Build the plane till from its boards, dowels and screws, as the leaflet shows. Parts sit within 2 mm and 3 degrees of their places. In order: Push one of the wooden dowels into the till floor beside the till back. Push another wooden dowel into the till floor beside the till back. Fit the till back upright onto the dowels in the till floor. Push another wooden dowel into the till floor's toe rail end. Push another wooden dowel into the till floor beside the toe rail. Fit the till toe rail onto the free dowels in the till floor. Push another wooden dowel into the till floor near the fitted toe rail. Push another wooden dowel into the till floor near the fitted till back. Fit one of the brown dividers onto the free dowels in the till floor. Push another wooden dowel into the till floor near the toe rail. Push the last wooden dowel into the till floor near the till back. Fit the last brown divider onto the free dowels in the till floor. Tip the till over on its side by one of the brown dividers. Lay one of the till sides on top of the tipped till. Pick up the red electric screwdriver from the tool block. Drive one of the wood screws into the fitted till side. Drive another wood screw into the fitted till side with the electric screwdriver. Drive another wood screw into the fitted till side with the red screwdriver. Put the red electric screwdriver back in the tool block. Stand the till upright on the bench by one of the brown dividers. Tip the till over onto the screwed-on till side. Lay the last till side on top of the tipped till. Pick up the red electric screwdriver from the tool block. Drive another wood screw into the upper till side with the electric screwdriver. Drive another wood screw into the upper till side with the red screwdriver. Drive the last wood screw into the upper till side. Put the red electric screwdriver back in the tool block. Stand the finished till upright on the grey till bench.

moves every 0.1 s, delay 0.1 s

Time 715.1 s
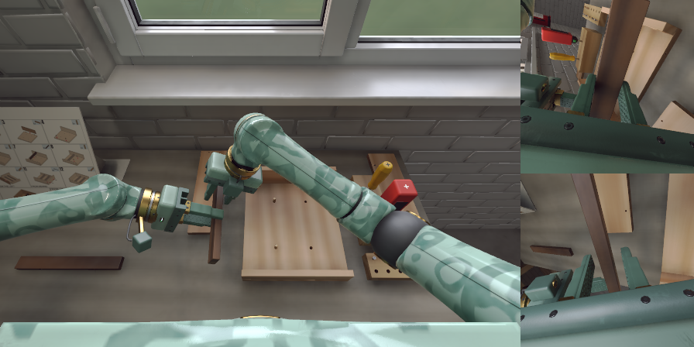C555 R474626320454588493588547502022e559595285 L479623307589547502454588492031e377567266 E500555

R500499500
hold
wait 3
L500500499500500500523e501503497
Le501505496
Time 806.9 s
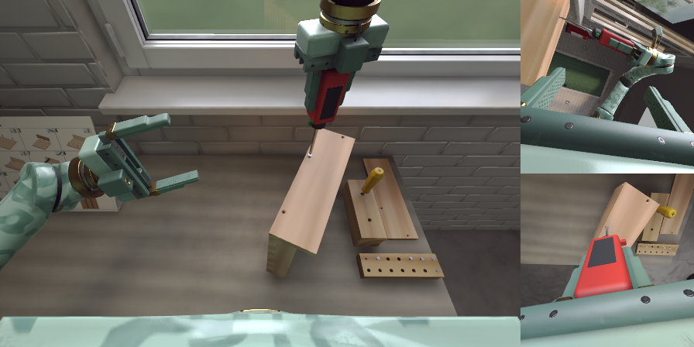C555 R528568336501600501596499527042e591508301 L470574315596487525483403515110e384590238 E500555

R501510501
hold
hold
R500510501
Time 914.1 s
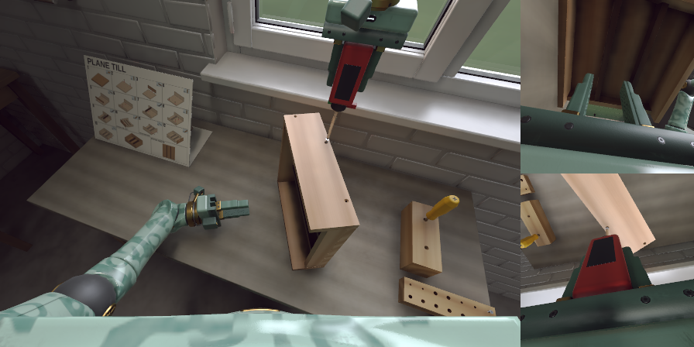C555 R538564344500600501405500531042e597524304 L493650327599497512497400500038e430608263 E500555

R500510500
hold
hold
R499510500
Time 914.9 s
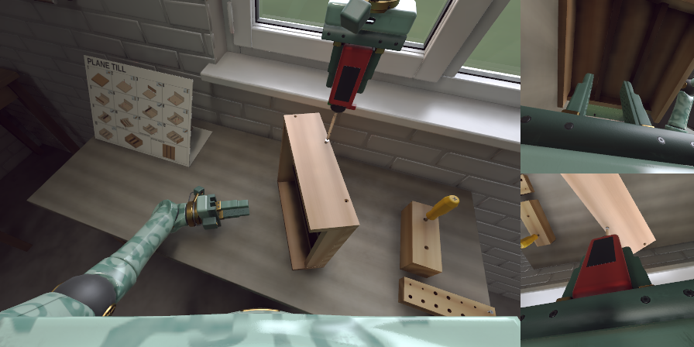C555 R538565344500600501405500531042e597525304 L493650327599497512497400500038e430608263 E500555

hold
R499510500
R499510500
hold
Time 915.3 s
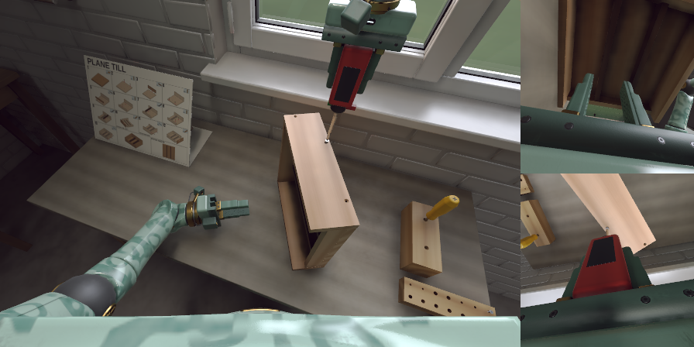C555 R538565344500600501405500531042e597525304 L493650327599497512497400500038e430608263 E500555

R500510500
R500510500
hold
R499510500
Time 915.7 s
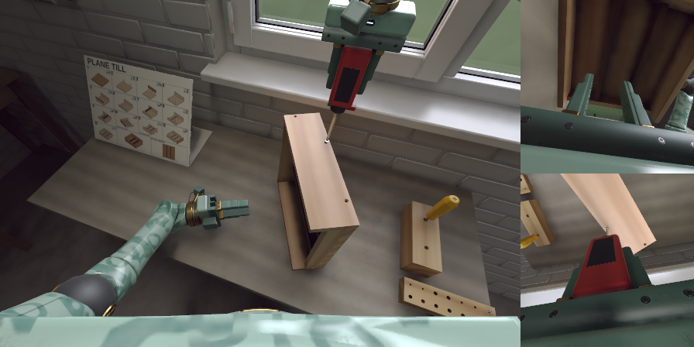C555 R538565344500600501405500531042e597525304 L493650327599497512497400500038e430608263 E500555

R499511500
hold
R500510500
hold
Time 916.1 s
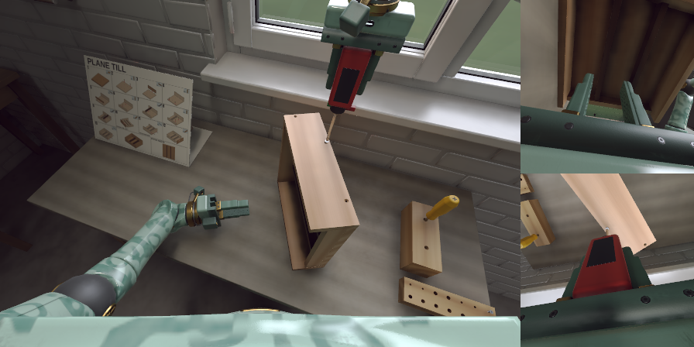C555 R538566344501600501405500531042e597525304 L493650327599497512497400500038e430608263 E500555

R500510500
hold
R499511500
hold
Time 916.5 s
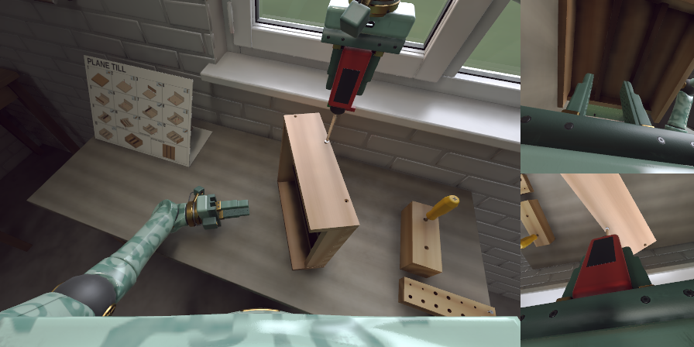C555 R538566344500600501405500531042e597526304 L493649327599497512497400500038e430608263 E500555

hold
hold
R500510500
R500510500
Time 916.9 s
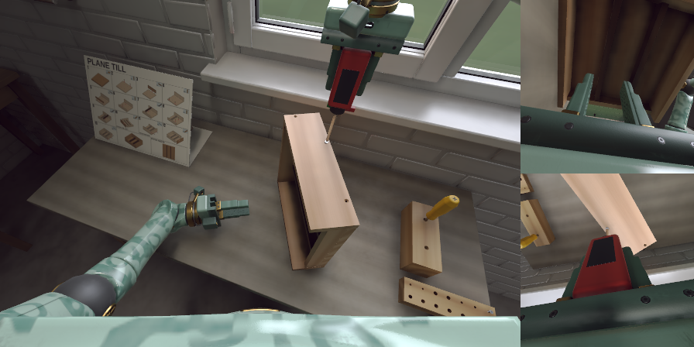C555 R538566344501600501405500531042e597526304 L493650327599497512497400500038e430608263 E500555

hold
R500511500
hold
hold
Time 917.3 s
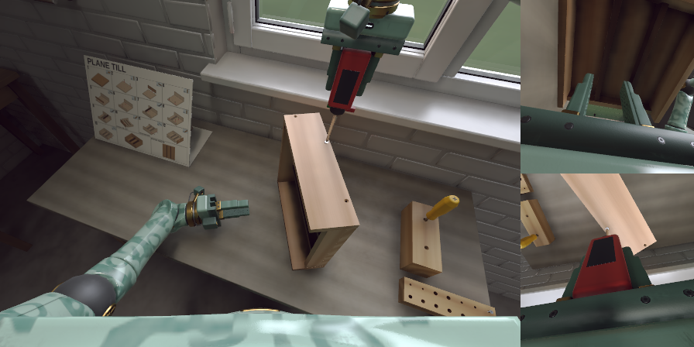C555 R538566344500600501405500531042e597526304 L493649327599497512497400500038e430608263 E500555

hold
hold
hold
hold
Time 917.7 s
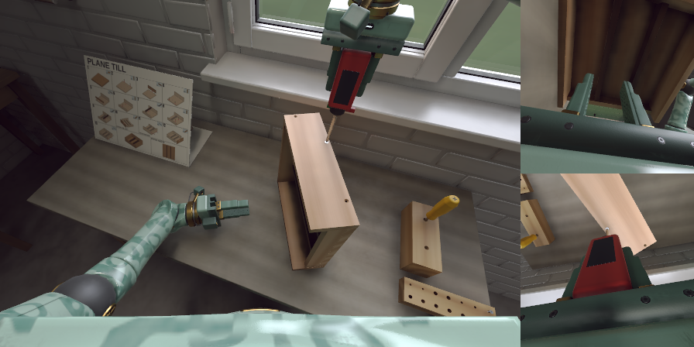C555 R538567344500600501405500531042e597526304 L493650327599497512497400500038e430608263 E500555

R499511500
hold
hold
hold
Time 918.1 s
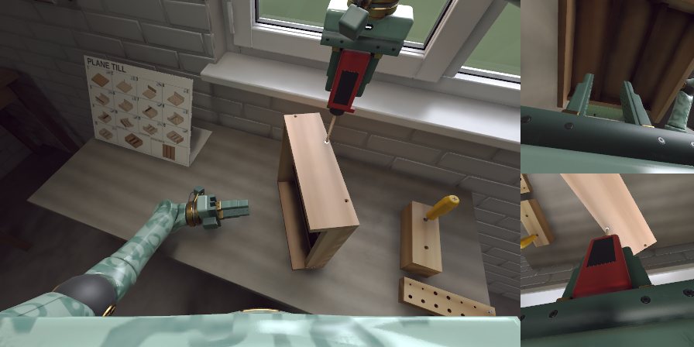C555 R538567344501600501405500531042e597526304 L493649327599497512497400500038e430608263 E500555

hold
hold
hold
R500510500
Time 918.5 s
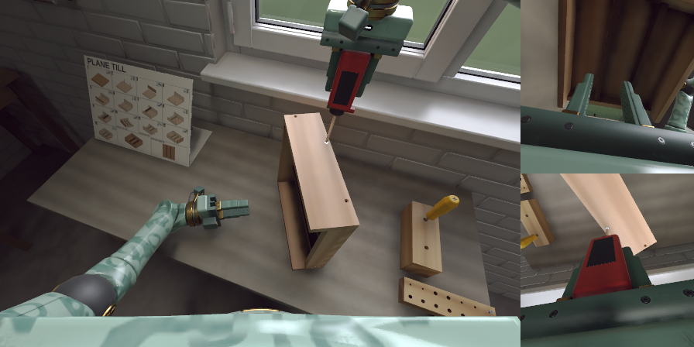C555 R538567344500600501405500531042e597526304 L493649327599497512497400500038e430608263 E500555

hold
hold
hold
R500510500
